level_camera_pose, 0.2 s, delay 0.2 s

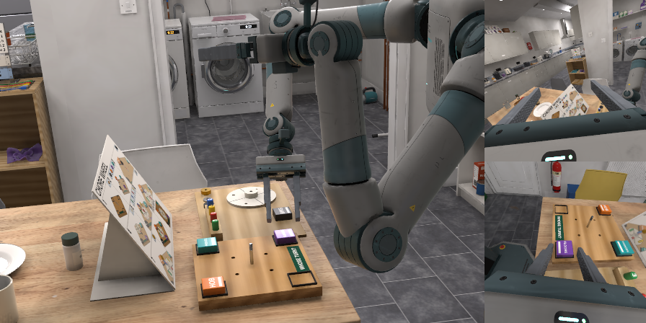R 64 658 1424, -3 67 -75, -100 1 4, 60. L -31 199 1198, -67 14 73, 74 10 66, 128. Base. Camera 738, -2 33 94, 100 6 0
R516665606497567425400501504060 L492550550433514573574510566128 B500500500

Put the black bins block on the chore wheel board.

R518663624445567450433501574060 L492550550433515573574511566128
